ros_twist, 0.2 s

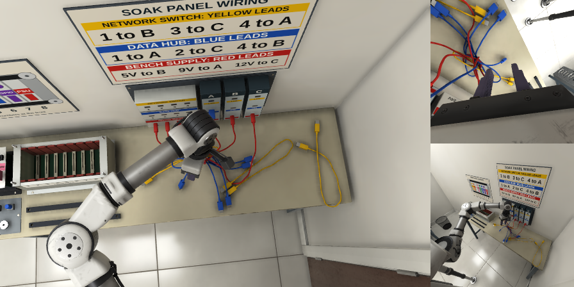R 694 -159 153, -20 17 -96, -83 49 26, 39. Base. Camera 491 -165 1189, 24 -6 -97, -25 -97 0

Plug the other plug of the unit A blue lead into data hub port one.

twist: {linear: {x: -0.013, y: 0.101, z: -0.115}, angular: {x: -0.24, y: 0.45, z: 1.62}}
gripper: {position: 0.039}
cmd_vel: {linear: {x: 0.000, y: 0.000}, angular: {z: 0.00}}
